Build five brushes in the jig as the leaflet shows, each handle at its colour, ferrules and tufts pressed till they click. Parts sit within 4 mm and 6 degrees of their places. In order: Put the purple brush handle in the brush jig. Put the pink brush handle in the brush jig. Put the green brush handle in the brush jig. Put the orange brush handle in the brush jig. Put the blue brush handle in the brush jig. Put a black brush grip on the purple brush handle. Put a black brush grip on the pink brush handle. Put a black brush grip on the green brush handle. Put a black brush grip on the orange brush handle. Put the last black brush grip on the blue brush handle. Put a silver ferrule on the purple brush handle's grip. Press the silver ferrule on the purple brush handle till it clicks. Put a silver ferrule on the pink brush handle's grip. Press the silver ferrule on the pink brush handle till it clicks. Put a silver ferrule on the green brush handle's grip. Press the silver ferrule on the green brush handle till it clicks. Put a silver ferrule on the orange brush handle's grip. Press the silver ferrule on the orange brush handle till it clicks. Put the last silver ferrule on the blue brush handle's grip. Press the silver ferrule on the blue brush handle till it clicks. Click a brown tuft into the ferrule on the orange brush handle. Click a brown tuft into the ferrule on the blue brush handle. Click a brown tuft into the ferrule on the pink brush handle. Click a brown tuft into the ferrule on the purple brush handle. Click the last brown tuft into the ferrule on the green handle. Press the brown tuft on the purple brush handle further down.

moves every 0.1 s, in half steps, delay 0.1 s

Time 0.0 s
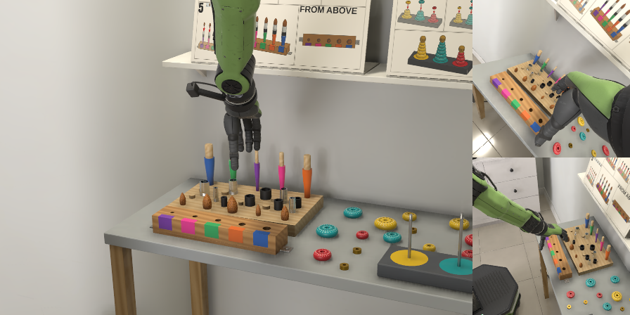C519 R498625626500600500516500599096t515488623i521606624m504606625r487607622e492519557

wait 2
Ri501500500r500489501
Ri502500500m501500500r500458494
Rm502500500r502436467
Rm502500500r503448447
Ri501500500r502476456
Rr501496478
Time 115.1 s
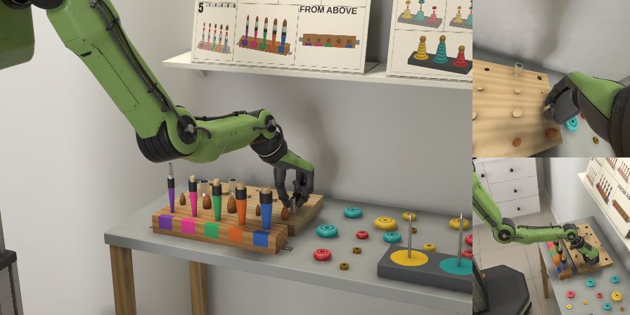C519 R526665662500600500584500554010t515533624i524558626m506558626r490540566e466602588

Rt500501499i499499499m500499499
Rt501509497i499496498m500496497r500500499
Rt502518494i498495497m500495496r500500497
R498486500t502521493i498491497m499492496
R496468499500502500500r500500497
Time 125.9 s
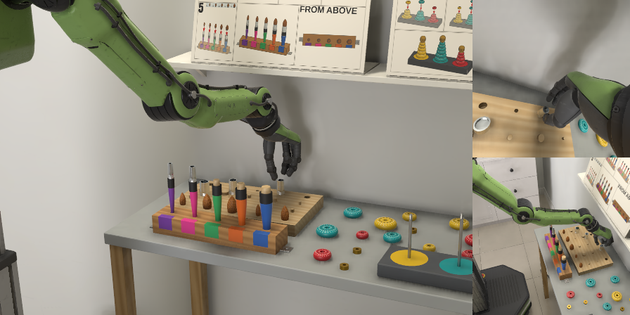C519 R521658691500600500570500571026t515526624i524568625m506567625r490540566e466591614

hold
hold
hold
R500508502
R500516502
R500522502500498500500
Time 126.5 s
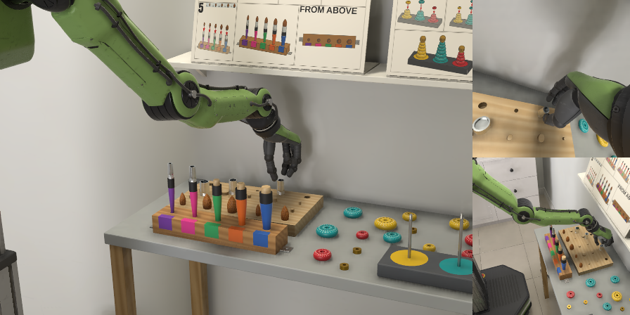C519 R521659692500600500570500571026t515526624i524568625m506567625r490540566e466590614

R500526502t500503500i500496500m500497500
R500522502500498500500i500495500m500496500
R500516500i500495500
Rt500503500i500495500m500496500
R498502498i500495500m500496500
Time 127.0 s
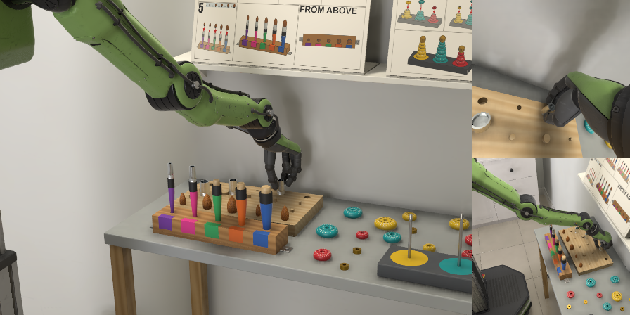C519 R521665692500600500569500572020t515529624i524563625m506564625r490540566e467587618

Rt500503501i500495500m500496501
R500502500t500503501i500495500m500496501
Rt500504500i500494500m500495500
Rt500500499i500500499m500494500
Rt500503499i500499499m500499499
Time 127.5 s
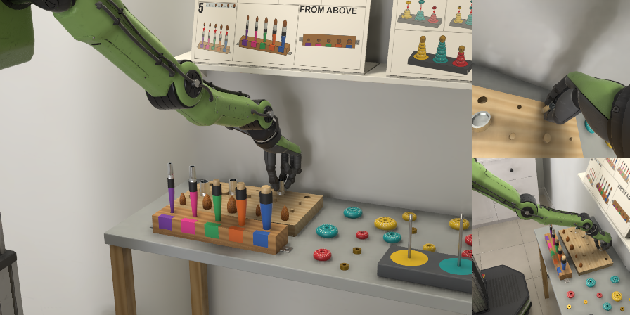C519 R521665692500600500569500572012t515531625i524558626m506558626r490540566e468586619

Rt501512497i499494498m500496498r500500499
R498496500t502520494i498491497m500494496r500500497
R498490500i498490497m500492496
R498480498r500500497
R497466495500502500500t502517495r500500497
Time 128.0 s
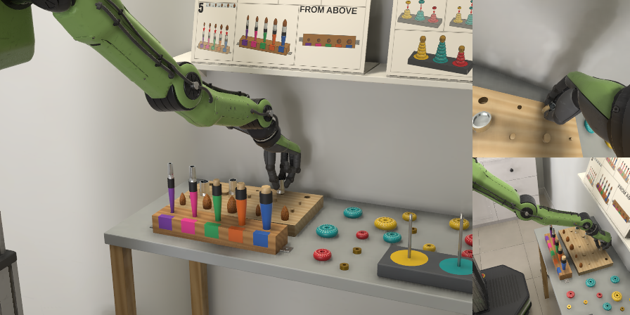C519 R521664692500600500569500572009t515533624i524557626m506557625r490540564e467587617

R489460488
R479460479500502500500r500500497
R470462468500502500500t502519493i497490496m499491495r500500497
R463462461500502500500t503521492i497489495m499490495
R456462452t503524491i497488495m499489494r500501497
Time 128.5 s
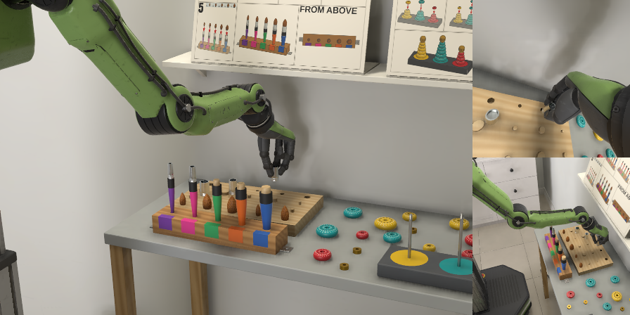C519 R517654687500600500571500571009t515533624i524556626m506557625r490540560e463597606

R451464445
R444466436500502502500t503523492
R441466429m500489495r500501499
R440466425
R438468421
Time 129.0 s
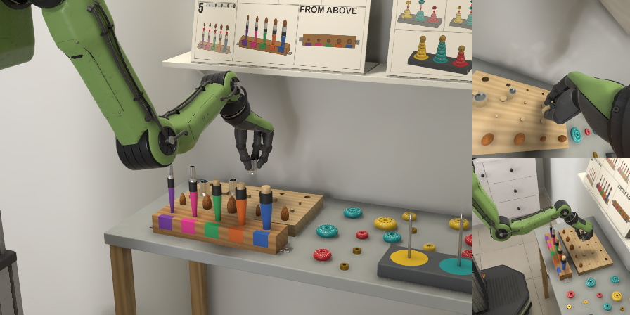C519 R503644671500600500572500570008t515534624i524556625m506557625r490541557e456607586

R440472421r500501499
R444476424
R452482435
R464490453
R478496471
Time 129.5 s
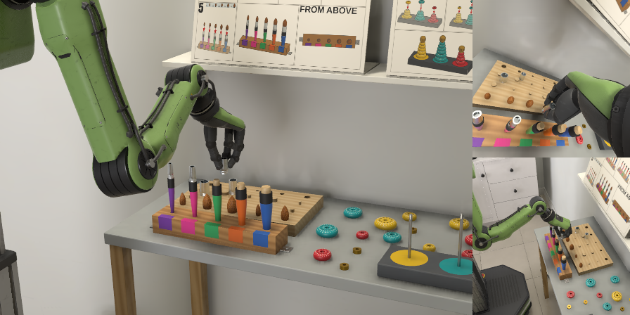C519 R488636650500600501572499570008t515534624i524556625m506557626r490543555e449610565

R488500486
R495502495
R498502500500498500500
hold
R498500500
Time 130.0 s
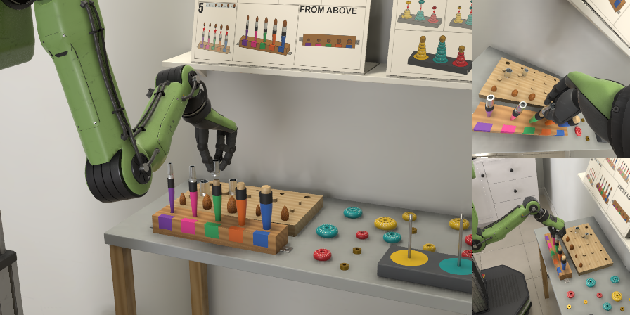C519 R485636645500600500571500570008t515534624i524556625m506557626r490543555e448610560

hold
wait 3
R502506500
R502512498
R502514498
R500514500
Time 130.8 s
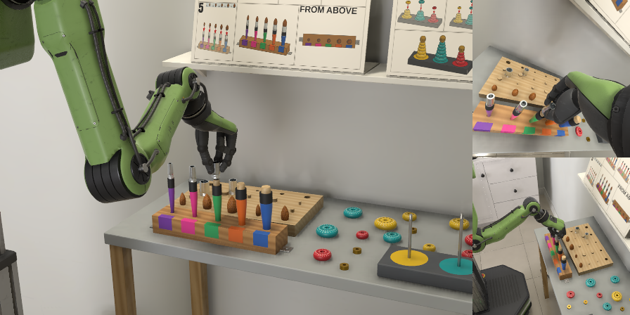C519 R485637645500600500571500570008t515534624i524556625m506557626r490543555e447610559

R500514500500498500500
R498512498
hold
R500502500
hold
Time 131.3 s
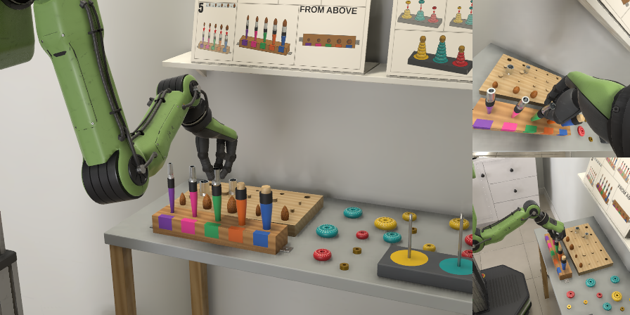C519 R485641645500600500571500571008t515534624i524556625m506557626r490543555e447610558

hold
R500498500t502517494i498490496m499491495
Rt501506499i499497499m500497499
R500498500t500499500i500501500m500501500
Rt500498500i500503500m501502500
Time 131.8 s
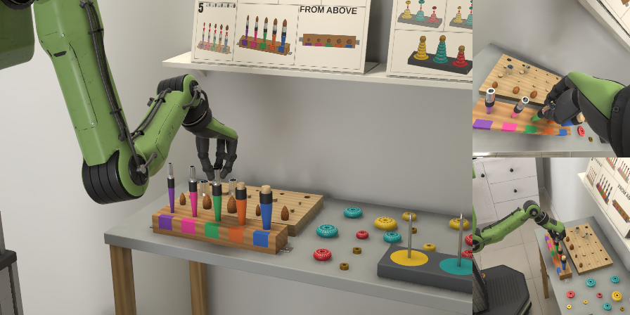C519 R485641645500600500571500571009t515532625i525557625m506558626r490543555e447610558

Rt500497500i500504500m500504500
R500494500t500496500i500504500m500504500
R498478500500502500500t500495500i499507500m500507500r500498505
R498464500500504500500t500507500i499495500m500495500r500497511
R498472498t500508500i499494500m500494500r500498510
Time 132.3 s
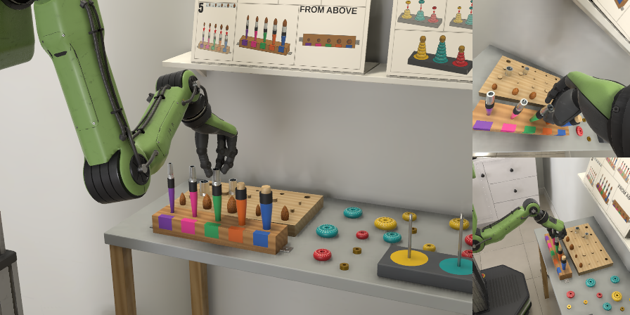C519 R485637645500600500571500570021t515527625i524563626m506564626r490542558e447610559

R498486498i499494500m500494500
Rt500507499i500493499m500494499
R500502500t500506500i500494500m500494500
hold
R500504500t500505500i500497500m500496500
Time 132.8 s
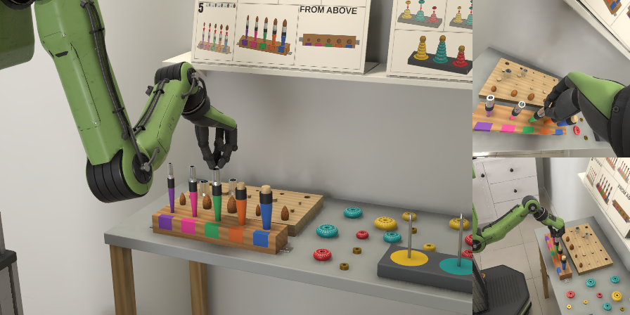C519 R484635645500600500572500570000t515539625i524553626m506553626r490540566e448609560

R500506502t501505498i499496498m500497498
R498510500t501512496i498494498m500494497r500500497
R498516500500498500500i498493498
R498526498498496500500t501509497i499495499m500496499r500500497
R499536496t502513495i499493497m499495498r500500497
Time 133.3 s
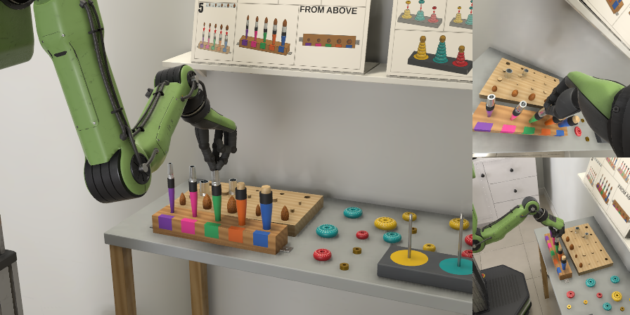C519 R484636645501600501571499570000t515542624i523550626m507550624r490540564e448609559

R499542494498498502500i498494497r500500497
R501544492t502515494i498494497m499495498
R503540492t503515494i498494497m500494498r500500497
R507530495
R508516497495504503500t503517494i497492497r500501498
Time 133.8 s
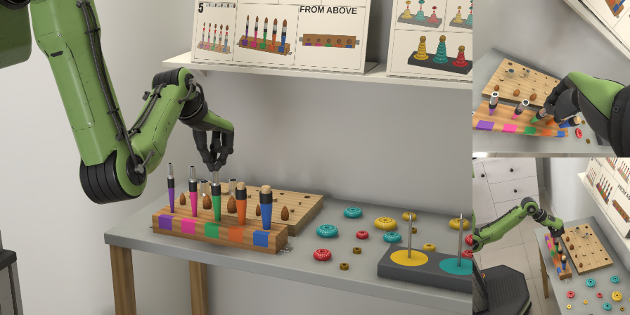C519 R483636645501600502570498572000t514543624i524549625m506549623r490540559e447609559

R506504499495506503500
R504494499t502517493m499493497r500501498
R502492498500502500500i497491496r500501498
Rt501510496i499495498m499496498
R500498500t501512496m498495498r500501500
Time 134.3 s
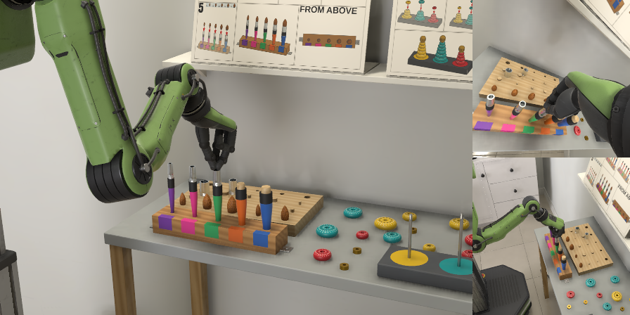C519 R484635645500600500572500570000t515543624i523549625m508549624r490542557e448610560

Rt501514494i498494497m498494497
Rt501515494i498493497
Rm499493497
Rt502517493i497492497m499492496
R500494502t502514494i498494497m500495497
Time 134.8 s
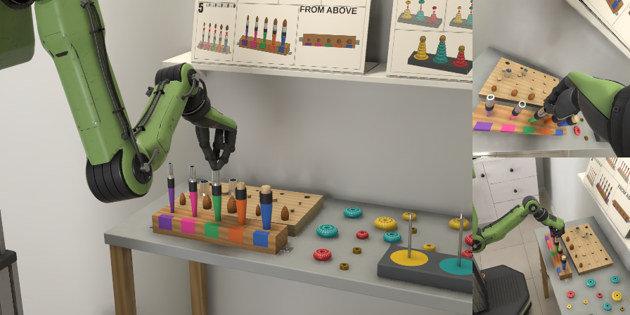C519 R485635645500600500572500570000t515544624i524549625m506549625r490543557e448609560

R499486508t501501498i500503499m501504499r500499504
R500486526500496500500t500487500i501514501m500515501r500497507
R501490555500490500500t500481501i501515501m500517501r500498508
R504502577500486500500t500489502i500508501m500508502
R509518594500484500500t500489501i500509500m500509501r500500503
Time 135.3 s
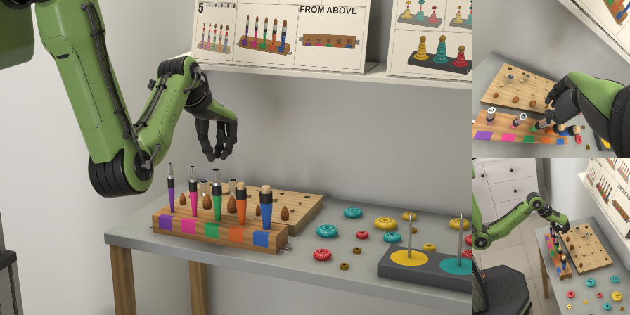C519 R485632653500600500568500573017t515531624i525563626m506564625r490540564e448610567

R513532599500484500500i499506499m500505500
R515544595500484500500
R516552591500486500500
R519558585502488498500
R518562577502490498500
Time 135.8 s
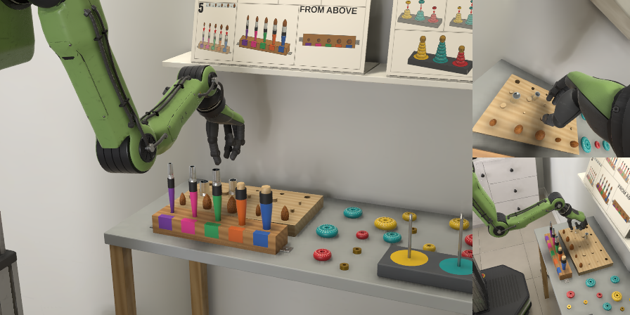C519 R489643679499600499557501582030t515524624i524569625m506569625r490540566e447608591

R517562567502494500500
R515552553502496500500
R512538534
R508526517502498498500
R503514506
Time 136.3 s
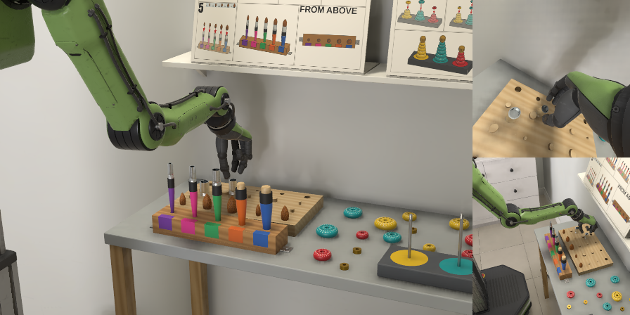C519 R493657694499600500552501585030t515524624i524569625m506569625r490540566e450602606

R502506502
R500502502500500500500
hold
R500500500
hold
hold
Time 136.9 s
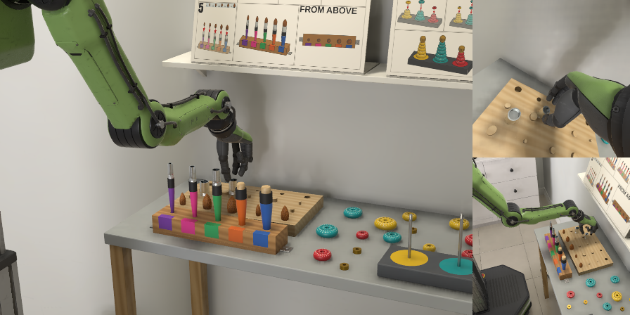C519 R493658694500600500552500585030t515524624i524569625m506569625r490540566e450602607

R500512500
R500524500t500505500i500497501m500496500
R500528502t500506500m500495500
R500526502t500506500i500496500m500495500
R498518500t500505500i500493500m500495500
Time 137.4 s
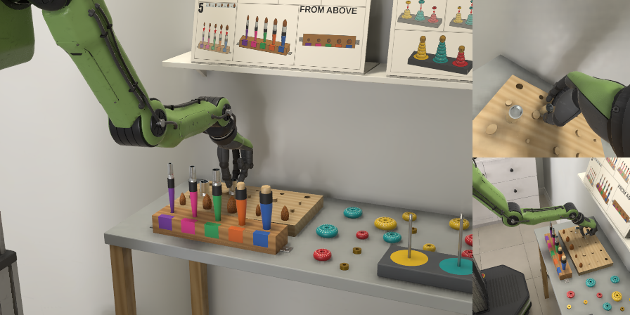C519 R493663695500600500552500586023t515529625i524567626m506566625r490540566e450601608

Rt500504500i500493500m500495500
Rt500505500i500494500m500495500
R500502500t500500499i500499500m500494500
R500502500t500506498i499496498m500498498
Rt501515495i498492497m500495497r500500497
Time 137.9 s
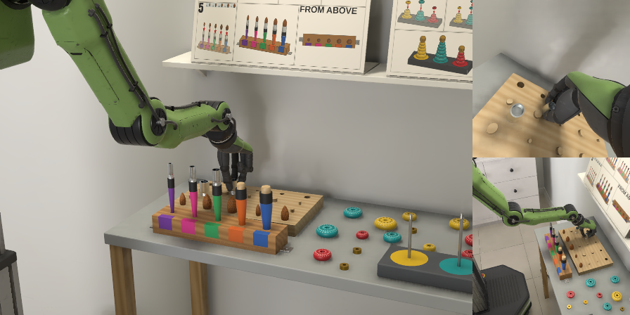C519 R493665695500600500552500586015t515530625i524561626m506560626r490540566e451601608

Rt502519494i498491497m500494496
Rr500500497
R500494500r500500497
R500482500i499491497m499493497r500500497
R503464494i499490497m499492497
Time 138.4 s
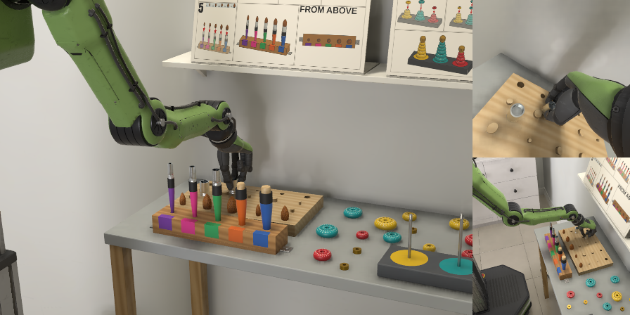C519 R493664694500600500552500586013t514533624i524561626m507561625r490540562e450601608

R506448483500504500500t503517495r500500497
R511440463500510500500t503518494
R514440441500514500500t503519493i498490496m500492496r500501497
R514444425500518500500t503521492i497488496m500490496
R511452417500520500500t503522492m500490495
